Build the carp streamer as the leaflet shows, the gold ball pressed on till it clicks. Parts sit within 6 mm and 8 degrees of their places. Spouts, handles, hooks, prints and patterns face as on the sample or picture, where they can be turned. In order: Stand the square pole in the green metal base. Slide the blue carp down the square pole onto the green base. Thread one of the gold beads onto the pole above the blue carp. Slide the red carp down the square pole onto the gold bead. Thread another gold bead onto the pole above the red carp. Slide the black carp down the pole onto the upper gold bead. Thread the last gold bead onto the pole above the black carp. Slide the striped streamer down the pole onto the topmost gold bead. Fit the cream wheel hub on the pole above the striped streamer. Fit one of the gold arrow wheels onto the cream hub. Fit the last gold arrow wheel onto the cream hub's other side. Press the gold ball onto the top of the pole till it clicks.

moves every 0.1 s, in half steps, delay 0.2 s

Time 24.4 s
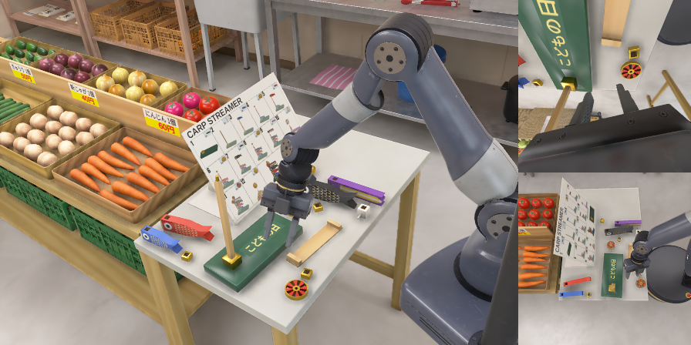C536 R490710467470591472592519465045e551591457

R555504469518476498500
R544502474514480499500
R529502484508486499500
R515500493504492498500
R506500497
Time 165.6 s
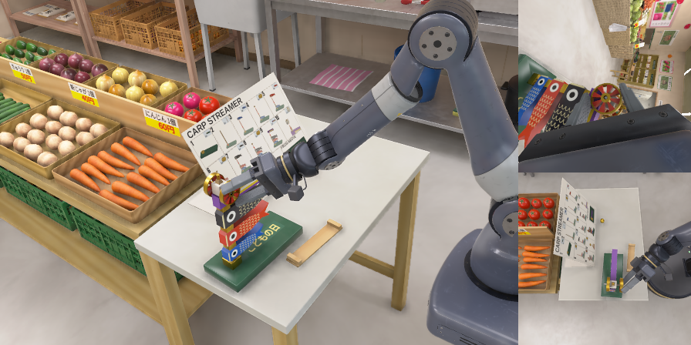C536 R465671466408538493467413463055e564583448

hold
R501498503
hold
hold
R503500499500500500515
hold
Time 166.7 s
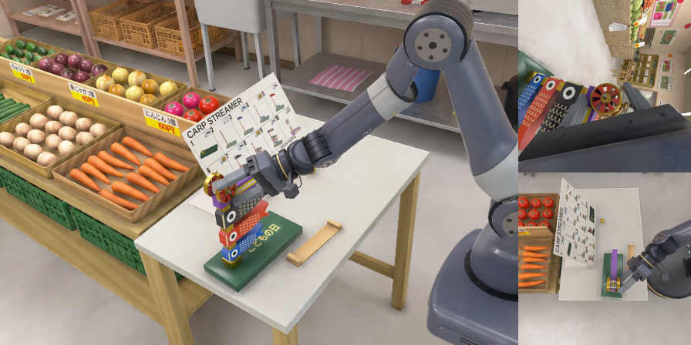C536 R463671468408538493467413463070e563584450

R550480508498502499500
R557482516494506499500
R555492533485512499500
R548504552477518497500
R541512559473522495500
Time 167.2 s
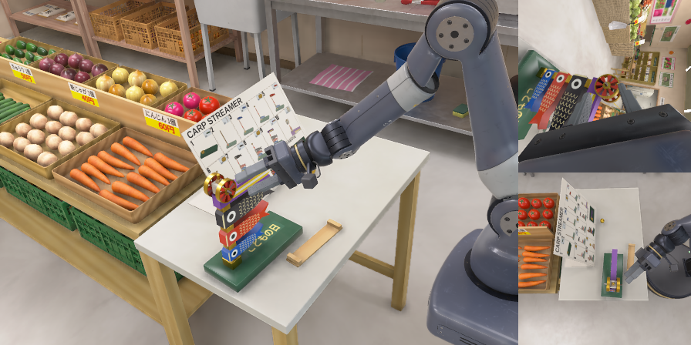C536 R474668470408538495465412467051e571580448

R538514562471524496500
R538516562471522496500
R536516561471522496500
R534518560471524496500
R531520558471522499500
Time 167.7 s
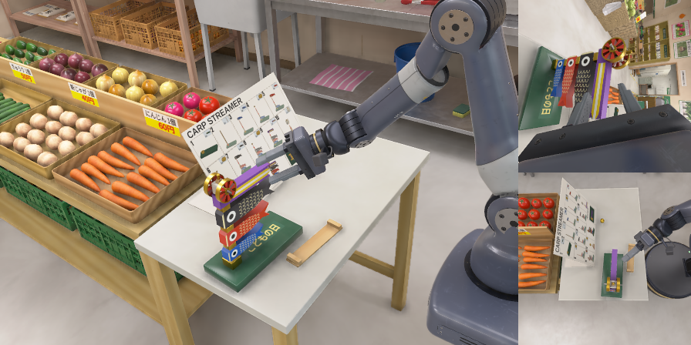C536 R485671487409542503458409499051e575579453

R531520558471522499500
R529522558470522498500
R529524558470522498500
R527526557471520499500
R525526556471520499500
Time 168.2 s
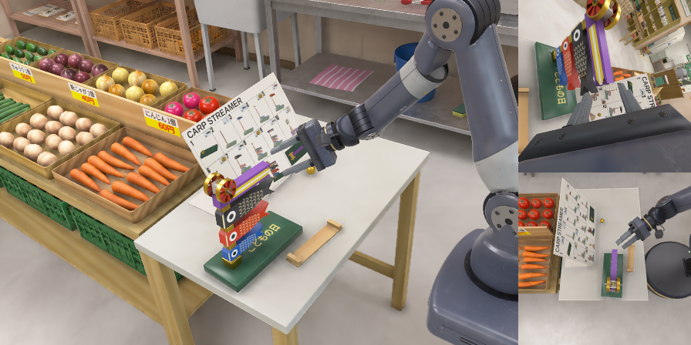C536 R493677503411545509460415534051e576582461

R525528556470522498500
R525530556470522498500
R525532556470522498500
R524532553470522498500
R524534553471522499500
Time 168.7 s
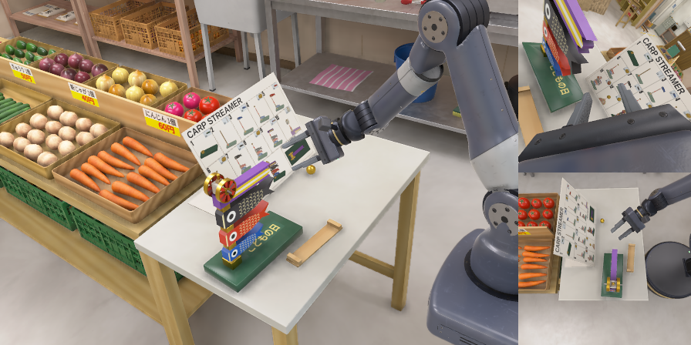C536 R499685519414550513469430564051e576587472

R524536555471522499500
R524538555471522499500
R525538556471524499500
R525540556471524499500
R524540555471524499500
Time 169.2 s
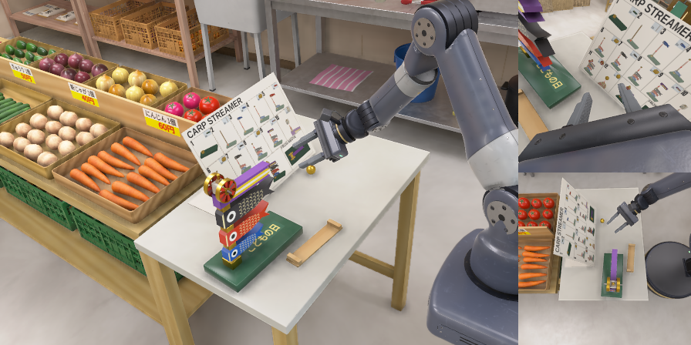C536 R506695534418555515483451586051e576594482

R524540555473526500500
R525540556473526500500
R526542558475526501500
R526544558475528501500
R528544559476528499500
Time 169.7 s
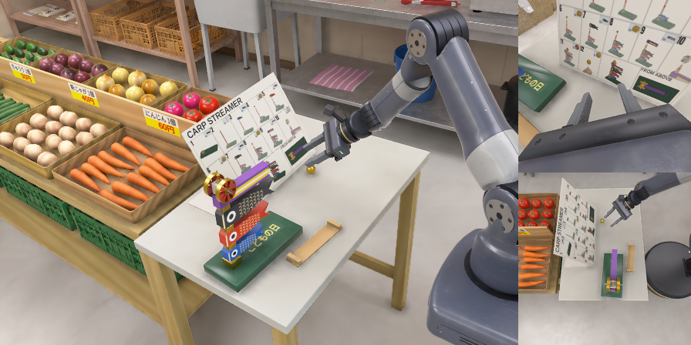C536 R512707550422560519505476597051e577604493

R527540557479528501500
R525536551481526502500
R520528540486520502500
R514518525493514501500
R507508513497508501500
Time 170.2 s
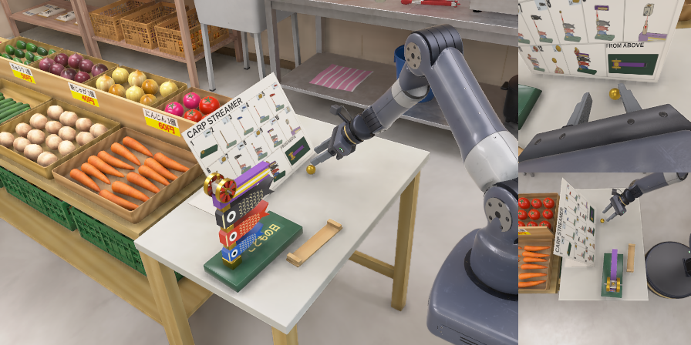C536 R519718566427564525530497595051e579615502

hold
R501498498
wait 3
R494512499
R487526503
R484536505
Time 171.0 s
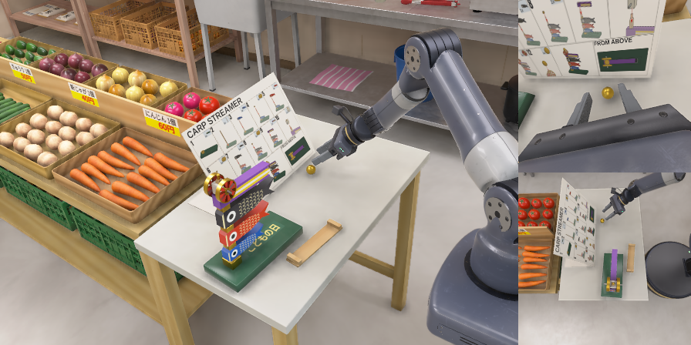C536 R520720568428564527534499594051e580618504

R481540506
R485534503500500500500
R490524502
R492518503
R493516501
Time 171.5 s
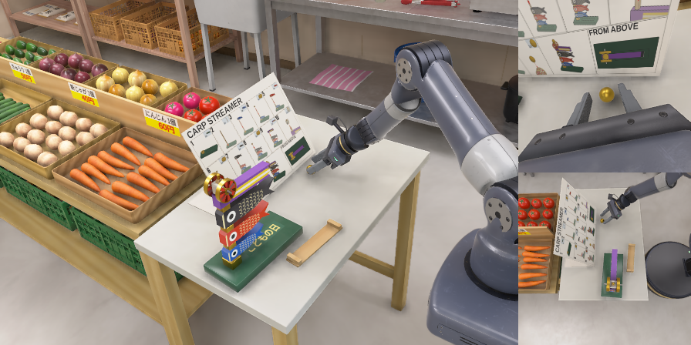C536 R515729570428564526534500594051e576626507

R496508500
hold
hold
R503498499500500500460
R503498499500500500460
R501498498500500500460
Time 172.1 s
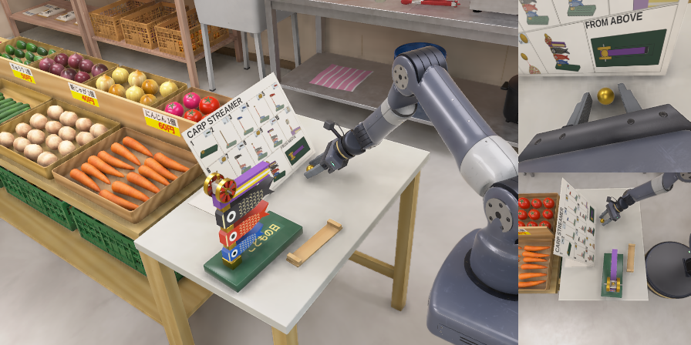C536 R514733570428564526534500594051e575629508

R501498498500500500460
hold
hold
R500494500
R500478500
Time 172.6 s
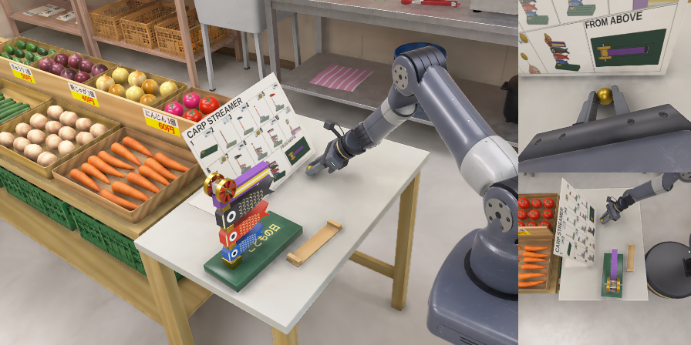C536 R514733570428564526534500594028e575629508

R497458496
R486442479500500504500
R470432462500500509500
R457428449499502511500
R455432443500502509500
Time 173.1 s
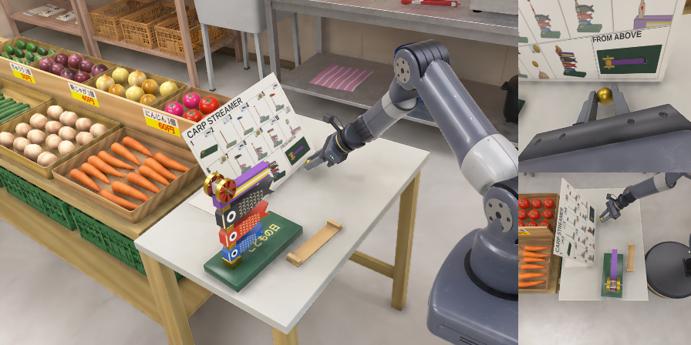C536 R513725569427563526534500594028e575623506

R466446453501502507500
R476464468
R489482483
hold
hold
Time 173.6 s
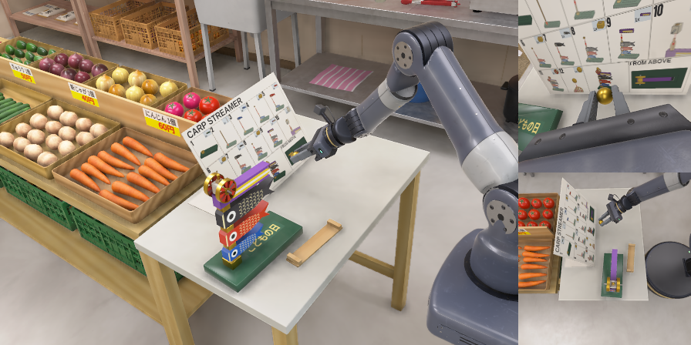C536 R503710556423558528536503593028e571610496

hold
R492486489501502503500
R483472476501504503500
R473456457502506501500
R466444444502506501500
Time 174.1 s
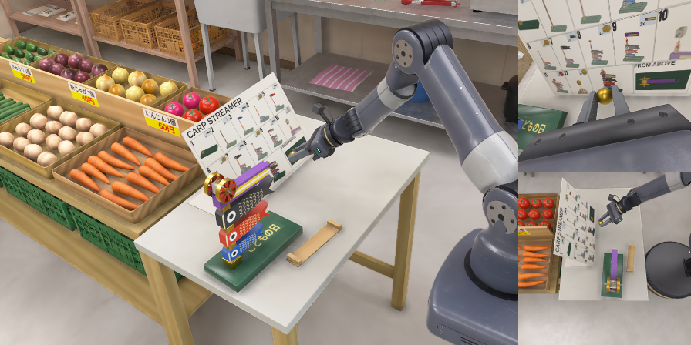C536 R501708554423557528537503593028e571609494

R461436435502506501500
R459434432503506499500
R458434429502506496500
R461434428502506496500
R461434428504508497500
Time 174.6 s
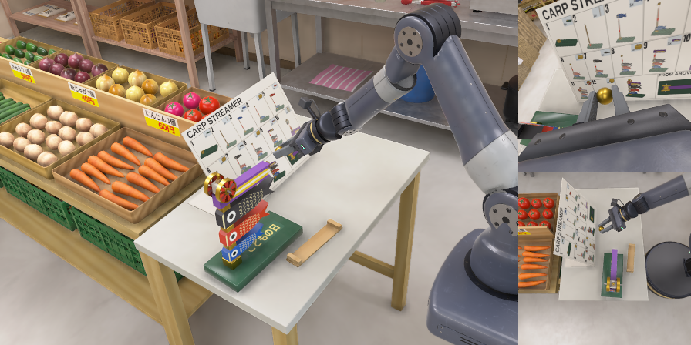C536 R491692538425557534542501591028e568596479

R461434428504508497500
R461436428504506497500
R459436427503508499500
R457438426503508499500
R457442426503506499500
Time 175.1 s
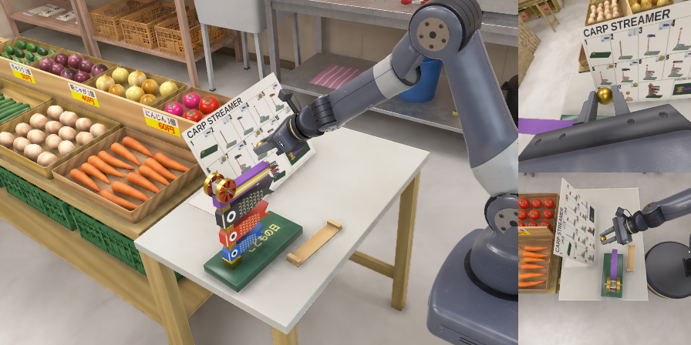C536 R480675518429557541548498587028e569584459

R458444424502506501500
R457448422500506500500
R454456418498506499500
R454464414498504499500
R454470411496502498500
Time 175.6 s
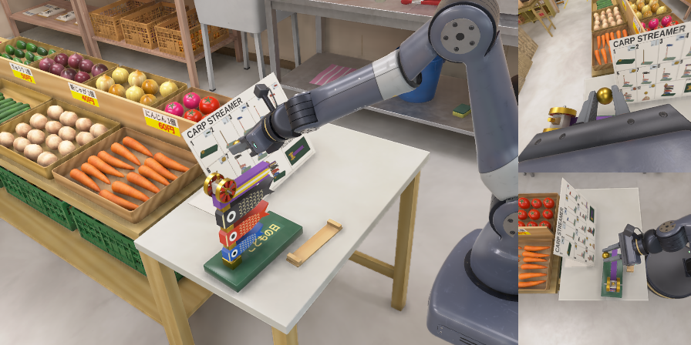C536 R468659497432557546554496584028e571579444

R455478407495500497500
R459490409493498496500
R464498416490496497500
R474502437493494496500
R485502459495496497500
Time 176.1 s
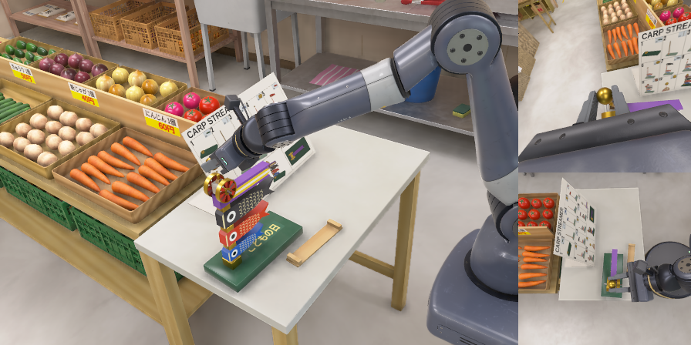C536 R456654472434561544555499584028e568579436

R494500481
R500500496
hold
hold
hold
hold
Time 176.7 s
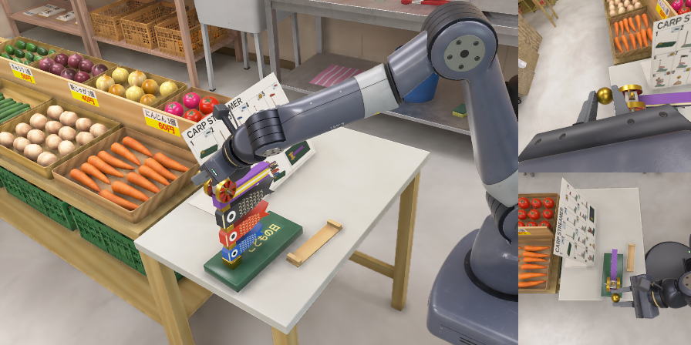C536 R452655464434564540553501585028e565580433

R504498502
hold
R503498504
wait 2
R510498512
R518498523
R523500530
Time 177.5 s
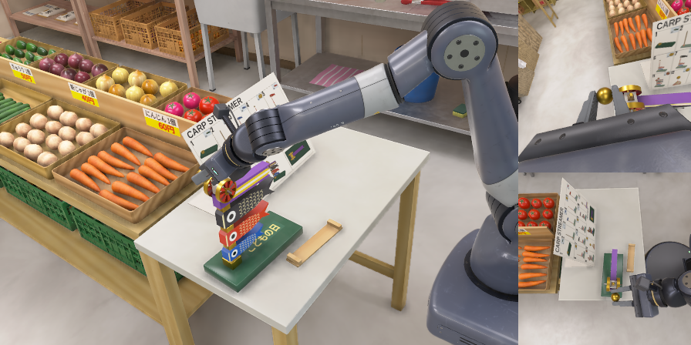C536 R453655464434564540553501585028e565580433

R522502532499498502500
R522504532
R519506528497500501500
R513510518
R507512508500500500500
